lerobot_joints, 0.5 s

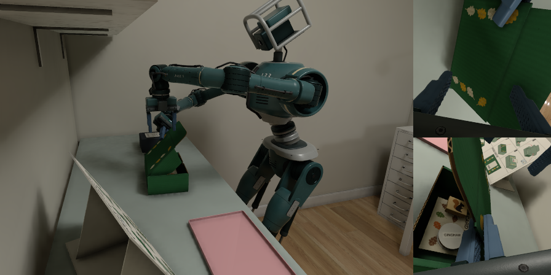R joints 52 50 -65 101 109 -30 -97, 518 -72 154, 35 86 -38, 71 3 71, 7. L joints 101 8 -97 64 103 -90 -39, 539 17 226, -1 0 -100, -100 7 1, 80. Torso joints 377. Base. Camera 769 1066 532, -35 -89 -30, -93 36 2
{"right_j1.pos": 52.1, "right_j2.pos": 49.8, "right_j3.pos": -65.3, "right_j4.pos": 101.0, "right_j5.pos": 108.8, "right_j6.pos": -29.8, "right_j7.pos": -97.3, "right_grip.pos": 6, "left_j1.pos": 101.1, "left_j2.pos": 8.0, "left_j3.pos": -97.0, "left_j4.pos": 63.9, "left_j5.pos": 102.6, "left_j6.pos": -90.5, "left_j7.pos": -38.9, "left_grip.pos": 73, "t1.pos": 377.4, "forward.pos": 0.0, "left.pos": 0.0, "turn_left.pos": 0.0}

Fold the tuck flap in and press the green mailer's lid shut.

{"right_j1.pos": 51.5, "right_j2.pos": 50.2, "right_j3.pos": -65.4, "right_j4.pos": 101.8, "right_j5.pos": 107.4, "right_j6.pos": -28.5, "right_j7.pos": -98.1, "right_grip.pos": 0, "left_j1.pos": 99.6, "left_j2.pos": 12.0, "left_j3.pos": -97.4, "left_j4.pos": 74.3, "left_j5.pos": 101.0, "left_j6.pos": -87.7, "left_j7.pos": -32.7, "left_grip.pos": 73, "t1.pos": 377.4, "forward.pos": 0.0, "left.pos": 0.0, "turn_left.pos": 0.0}
